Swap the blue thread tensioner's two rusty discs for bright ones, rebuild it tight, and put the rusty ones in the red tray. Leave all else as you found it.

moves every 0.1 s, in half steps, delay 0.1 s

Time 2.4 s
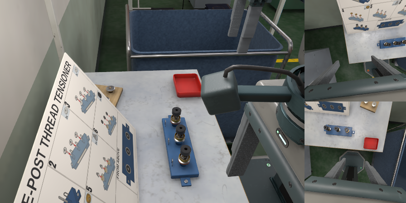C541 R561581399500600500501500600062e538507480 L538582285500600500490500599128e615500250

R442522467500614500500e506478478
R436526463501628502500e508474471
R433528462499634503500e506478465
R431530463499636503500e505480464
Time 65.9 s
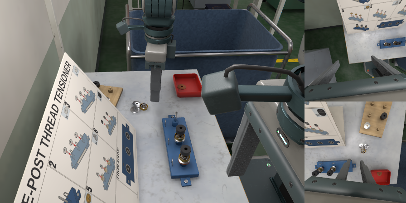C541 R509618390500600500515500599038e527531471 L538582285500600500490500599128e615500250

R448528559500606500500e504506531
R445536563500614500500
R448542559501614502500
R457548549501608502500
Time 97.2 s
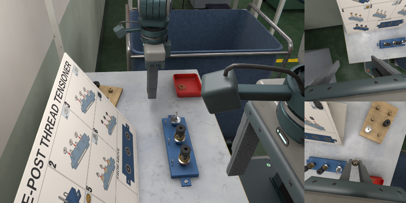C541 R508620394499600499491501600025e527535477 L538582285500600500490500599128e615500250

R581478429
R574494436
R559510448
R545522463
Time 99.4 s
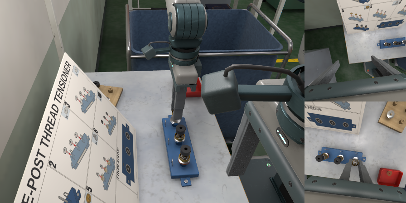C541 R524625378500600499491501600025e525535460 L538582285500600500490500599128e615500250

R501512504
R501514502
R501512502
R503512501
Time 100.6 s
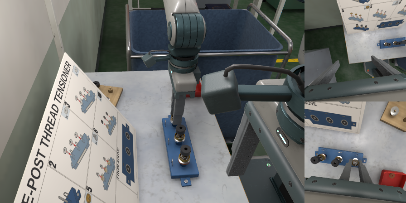C541 R524630378500600499491501600027e524538460 L538582285500600500490500599128e615500250

hold
hold
R503492503
R503478503e503484497
R503456503
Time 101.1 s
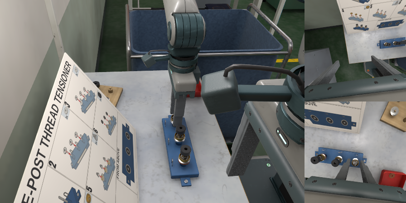C541 R524630378500600500491500600039e524538460 L538582285500600500490500599128e615500250

R501434502
R482426514500498500500
R448432536500494500500
R413450556500490500500
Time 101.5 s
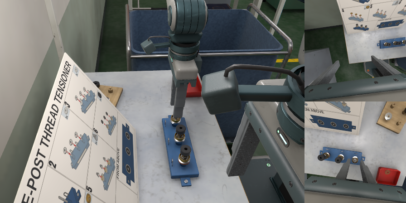C541 R523620379500600500491500600039e525533461 L539582285500600500490500599128e615500250

R391468571500488500500
R380482576500488500500e503510551
R377492579500488500500
R377498579501488502500
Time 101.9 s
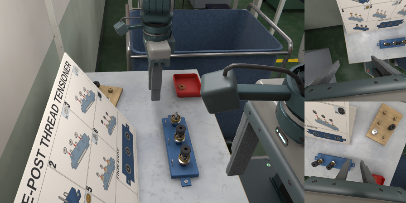C541 R506615389500600499485501599039e526532470 L538582285500600500490500599128e615500250

R377502579501486502500
R375506580501486502500
R375510580501488502500
R377516579501488502500
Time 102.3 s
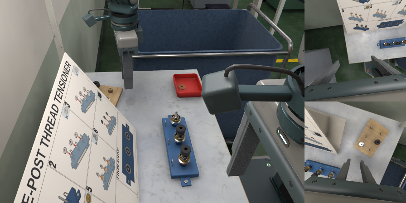C541 R486616402501600499477501597039e527536476 L538582285500600500490500599128e615500250

R378524578501488502500
R390530570501488502500
R406540561501490502500
R432544544501492504500
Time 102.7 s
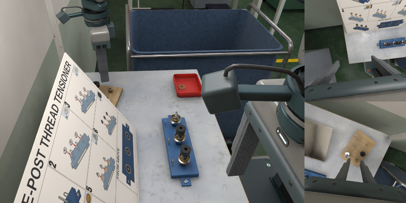C541 R467620414501600499471501596039e526542476 L538582285500600500490500599128e615500250

R460544529501494504500
R482534514
R494522507
hold
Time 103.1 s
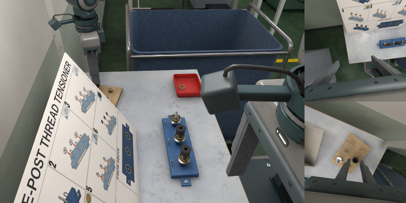C541 R460627419500600500468500595039e525547474 L538582285500600500490500599128e615500250

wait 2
R503498501
R503500501
R503512501
R503526501e499514492
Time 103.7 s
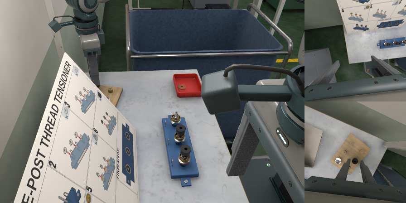C541 R460627419500600500468500595039e524548474 L538582285500600500490500599128e615500250

R503536503e496520489
R503534503e500518494
R503524501
hold
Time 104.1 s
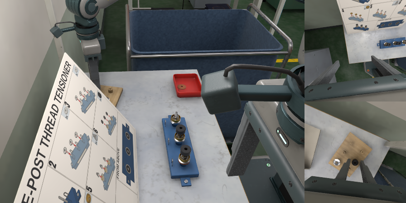C541 R460632419500600500468500595039e524550474 L538582285500600500490500599128e615500250

hold
hold
R503498503500500500461
hold
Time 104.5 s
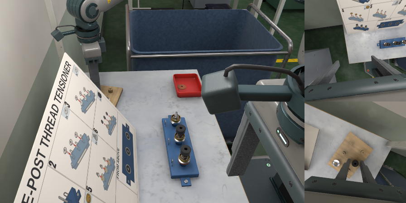C541 R460634419500600500468500595039e524551474 L538582285500600500490500599128e615500250

hold
hold
R503494501
R503480501
R504462500498498501500
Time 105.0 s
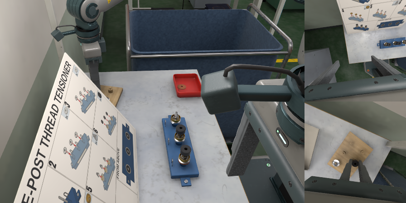C541 R460634419500600500468500595024e524551474 L538582285500600500490500599128e615500250

R522440489498490501500
R545426478500482500500
R574426460500474500500
R595436447499468498500
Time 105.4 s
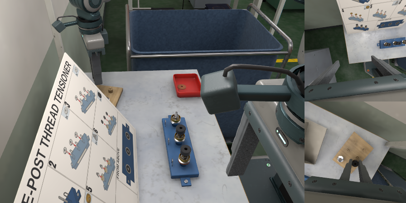C541 R464625416499600500462500593024e525547475 L538582285500600500490500599128e615500250

R609452437499466498500
R615466433499464498500e503470497
R619476431499466498500e502472488
R621482430499466498500
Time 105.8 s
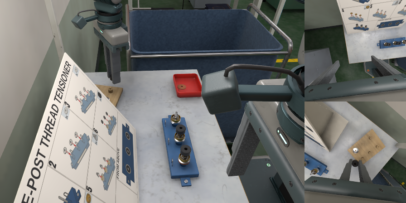C541 R480617406499600500446500584024e526540478 L538582285500600500490500599128e615500250

R623486430499466498500
R623490430499464498500
R623494430499464498500
R623500430499466498500
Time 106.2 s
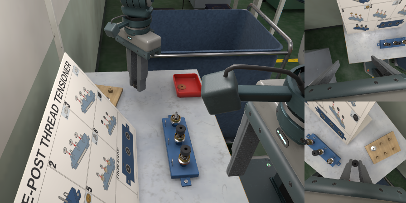C541 R499615394499600500431500572024e526536475 L538582285500600500490500599128e615500250

R619504431499466498500e495492444
R610510437499468498500
R595516447499472498500
R574522460499478498500
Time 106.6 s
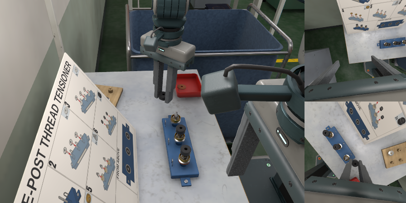C541 R517616383500600500419500558024e526534467 L538582285500600500490500599128e615500250

R549524476499486498500
R525522488
hold
hold
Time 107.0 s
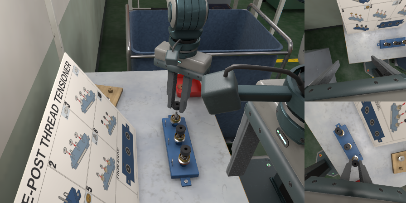C541 R524620378500600500414501552024e525536462 L538582285500600500490500599128e615500250

hold
hold
R501500504
R501504504
R501508504
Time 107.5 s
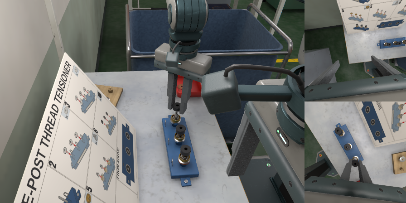C541 R524621378501600500414501552024e525536462 L538582285500600500490500599128e615500250

R501510502
R501512502
R501512502
R503512501
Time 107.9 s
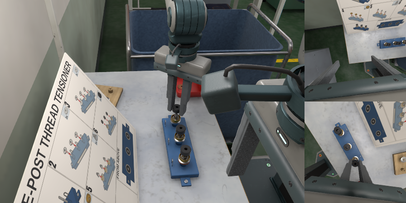C541 R524623378501600500414501552024e524538462 L538582285500600500490500599128e615500250

hold
hold
R501500504
hold
hold
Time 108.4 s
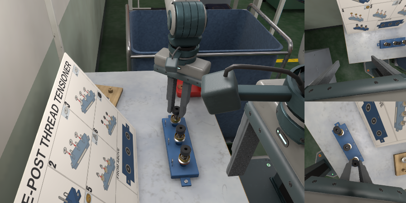C541 R524624378500600499414501552024e524539462 L538582285500600500490500599128e615500250

R501500504500544500500
R501500504500590500500e502488495
R501500504500626500500
R501500504500640500500
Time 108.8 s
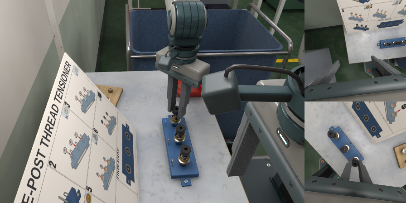C541 R524624378500600500431501573024e524538462 L538582285500600500490500599128e615500250

R501500504500644500500
R501500504500646500500e504478490
R503500501500646500500
R503500501500646500500
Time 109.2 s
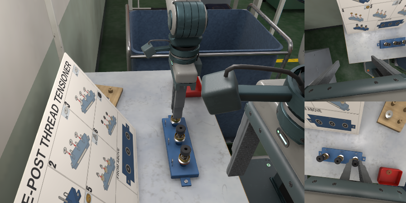C541 R524624378500600500503500600024e525535461 L538582285500600500490500599128e615500250

R503500501500644500500
R503500501500646500500e504478490
R503500501500646500500
R501500502500646500500
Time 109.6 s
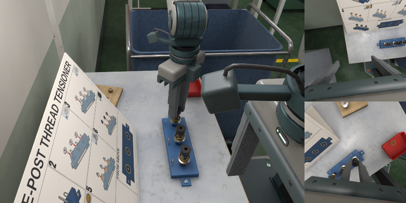C541 R524624378500600500574500567024e526531459 L538582285500600500490500599128e615500250

R501500502500646500500e507474486
R501500502500646500500
R501500502500646500500
R501500502500646500500
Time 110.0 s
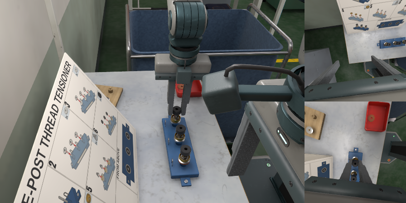C541 R524624378500600500600500493024e527526458 L539582285500600500490500599128e615500250

R501500502500646500500e510470483
R501500502500646500500
R501500502500646500500
R501500502501646502500
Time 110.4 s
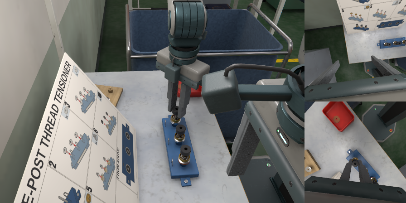C541 R524624378501600500564500423024e529521456 L539582285500600500490500599128e615500250

R501500502500646500500e516462474
R501500502500646500500
R501500502502646499500
R501500502502646499500
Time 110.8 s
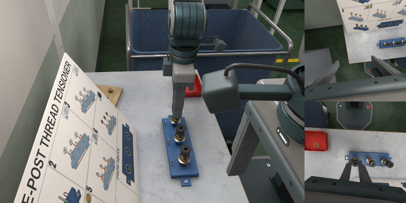C541 R525624378501600500489500401024e531515453 L538582285500600500490500599128e615500250

R501500502502646499500
R501500502502638499500
R501500502502600499500
R501500504500558500500
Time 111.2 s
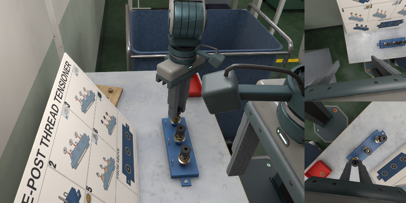C541 R524624378501600499422500437024e534508448 L538582285500600500490500599128e615500250

hold
hold
hold
hold
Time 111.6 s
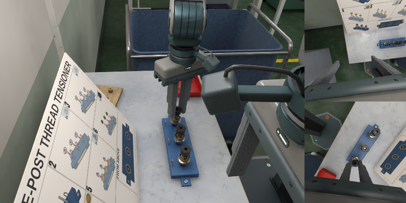C541 R524624378500600499413500451024e536506446 L538582285500600500490500599128e615500250

R501500504503452501511
R501500504503406501500
R501500502500368500500
R501498502500356500500e474548527
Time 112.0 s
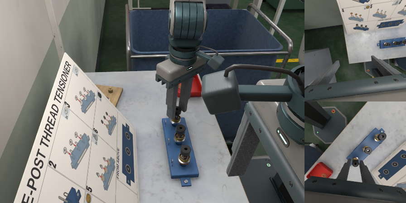C541 R525625378500600500430501429035e535508447 L538582285500600500490500599128e615499250

R501498502500352500500
R503498501500350500500
R503498501500348500500
R501498502498348501500e482544520
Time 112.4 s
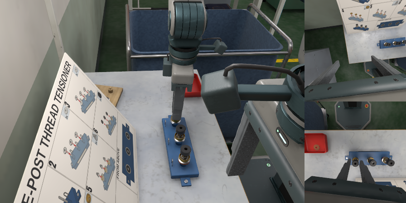C541 R524624378500600501504501400035e531515452 L538582285500600500490500599128e615499250

R501498502498348501500
R501498504498350501500
R501498504500350500500
R503498501500350500500e489536511
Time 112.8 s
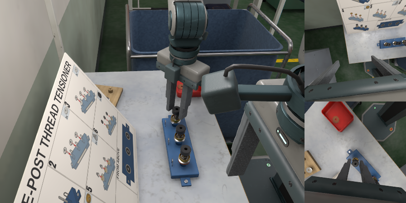C541 R524624378500600500577500436035e528521456 L538582285500600500490500599128e615499250

R501498502500348500500
R501498502500348500500
R501498502500348500500e490532508
R503500503500350500500
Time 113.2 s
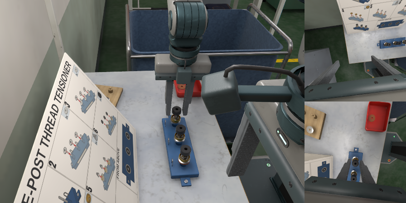C541 R524624378500600500599500514035e527527458 L538582285500600500490500599128e615500250

R503498501500350500500
R503500501500348500500e493528505
R503498501500348500500
R501498502500348500500
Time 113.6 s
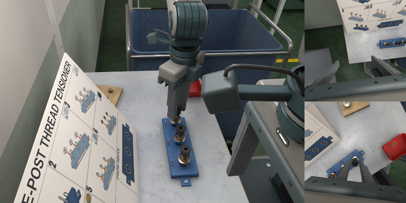C541 R524624378500600500556500583035e526531459 L538582285500600500490500599128e615499250

R501498502500350500500
R501498502500350500500e495524504
R501498504500350500500
R503498503500348500500
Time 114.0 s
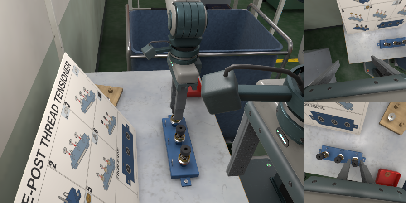C541 R524624378500600500477500597035e525536461 L538582285500600500490500599128e615500250

R503498503500348500500e496520501
R503498501500356500500
R501498502500394500500
hold
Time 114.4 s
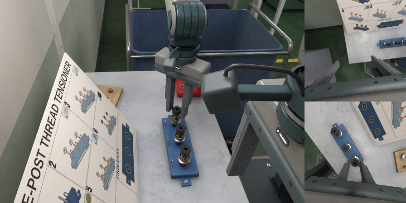C541 R524624378500600500413500550035e524538461 L538582285500600500490500599128e615500250

hold
hold
hold
hold
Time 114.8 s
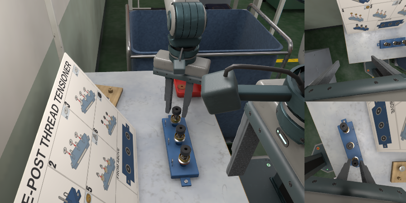C541 R524624378501600500406500534035e524539462 L538582285500600500490500599128e615500250

R503498501498546501465
R503498501498592501500e502488495
R501498502500630500500
R501498502500644500500
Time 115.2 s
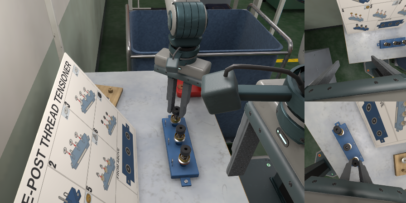C541 R524624378500600500419500559024e524539462 L538582285500600500490500599128e615500250

R501498502500650500500
R501498502500652500500e503480492
R501498502500652500500
R501498502500652500500
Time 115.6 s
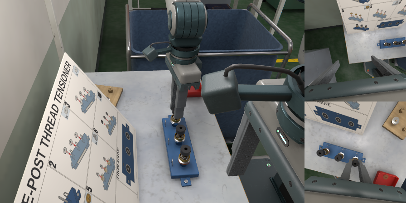C541 R524624378500600500488500599024e525536461 L538582285500600500490500599128e615500250

R501498502500652500500e504480490
R501498502500650500500
R501498502500650500500e506474489
R501498502500652500500
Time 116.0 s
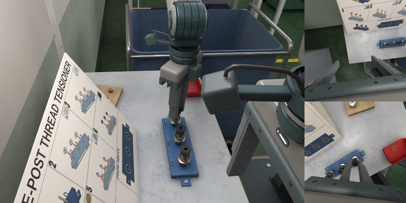C541 R524624378500600500565500576024e526532460 L538582285500600500490500599128e615500250

R501498504500652500500
R501498504500652500500e507474486
R501498504500652500500
R501500502502652499500e510468481
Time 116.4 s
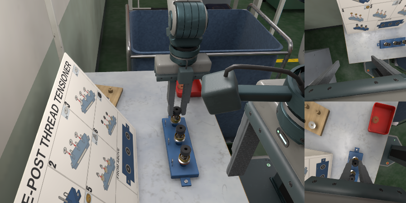C541 R524624378500600500600500503024e527528458 L538582285500600500490500599128e615500250

R501500502502652499500
R501500502500650500500
R501500502500650500500
R501500502500650500500e513464480
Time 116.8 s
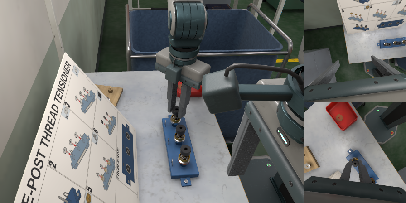C541 R524624378500600500569500428024e528522456 L539582285500600500490500599128e615500250

R501500502500652500500
R501500502500652500500
R501500502500652500500
R501500502500652500500
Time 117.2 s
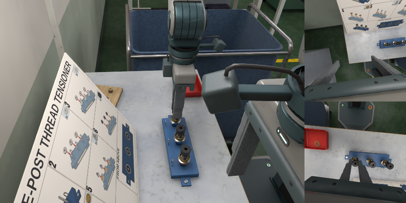C541 R524624378501600500493500400024e531516453 L538582285500600500490500599128e615500250

R501500502500650500500
R501500502500644500500e525456464
R501500502501604502500
R501500502501560502500
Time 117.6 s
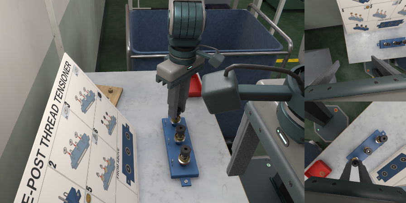C541 R524624378501600499423500437024e534510449 L538582285500600500490500599128e615500250

hold
R501500502500508500500
hold
hold
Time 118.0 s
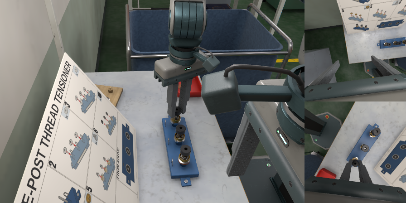C541 R524624378500600500413500451024e536506446 L538582285500600500490500599128e615500250

R501500502500452500511
R501500502500406500500
R503498503500368500500
R501496504500356500500
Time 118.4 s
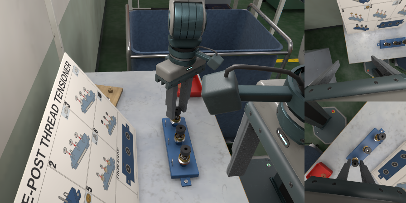C541 R524625378500600500430500429035e534509448 L538582285500600500490500599128e615500250

R503498503500352500500
R503498501500350500500
R501498502500348500500e482544520
R501498502498348501500
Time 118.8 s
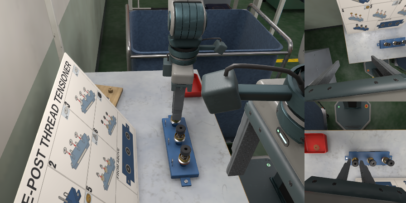C541 R525625378501600501504501400035e531516453 L538582285500600500490500599128e615500250

R501500504498348501500
R503498503498350501500
R501500502500350500500e487536511
R501498502500350500500
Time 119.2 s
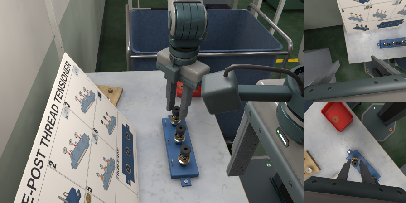C541 R525625378500600500577500436035e528523456 L538582285500600500490500599128e615500250

R501498502500348500500
R501498502500348500500e490532508
R501498502500348500500
R503500501500348500500
